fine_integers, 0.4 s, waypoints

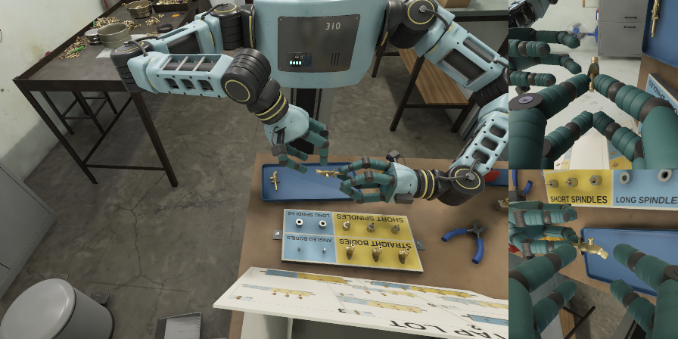R 433 -10 156, 1 57 -82, -4 -82 -57, 30, tips 19 -21 131, 19 25 132, -19 24 131, -19 -24 131. L 453 63 110, -1 -100 0, -1 0 -100, 0, tips 19 7 131, 19 -9 132, -19 -6 129, -19 6 129. Base. Camera 845 -66 567, -67 -11 -74, -10 99 -6
43346,-993,15598,-25336,515,7,2981,1857,-2138,13139,1857,2462,13163,-1857,2360,13147,-1857,-2371,13148,45340,6327,11023,-65,-22052,22155,43,1878,732,13130,1857,-930,13188,-1857,-577,12950,-1857,561,12934,0,0,0

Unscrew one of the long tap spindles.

43295,-2188,15514,-23844,-9740,-3120,1858,1857,-1900,13124,1857,1859,13150,-1857,1896,13136,-1857,-1906,13137,45339,6337,11028,-61,-22047,22159,0,1878,-359,12649,1857,834,12375,-1857,527,12432,-1857,-449,12374,-1,-5,-2
